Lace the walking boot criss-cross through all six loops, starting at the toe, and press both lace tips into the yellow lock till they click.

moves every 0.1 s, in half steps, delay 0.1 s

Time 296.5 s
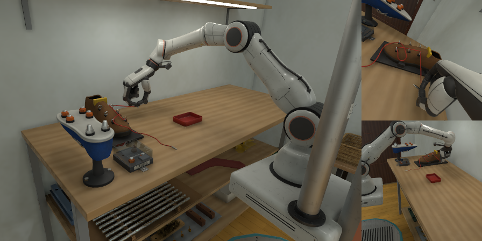C522 R455599528500600500407500463000t524558654i526576656m510563592r486561582l470558574e554512472

R530502524
R530502524501502499500
R529500525501504499500
R524500521
R519500515500502500500
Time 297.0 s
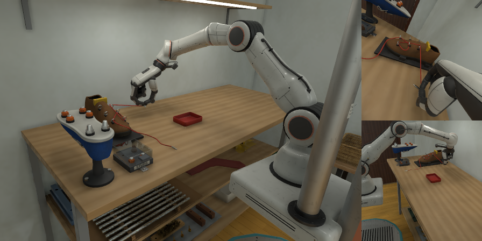C522 R462599535501600500406501466000t524558654i526576656m510563592r486561582l470558574e557511474

R514502509
hold
hold
hold
R504496502
R505496506
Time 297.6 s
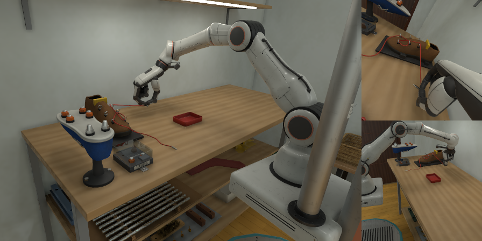C522 R464600536501600500406501466000t524558654i526576656m510563592r486561582l470558574e558511475

R497494503501504501500
R485492492
R467486476500506500500
R455482462500508500500
R450478457503506500500
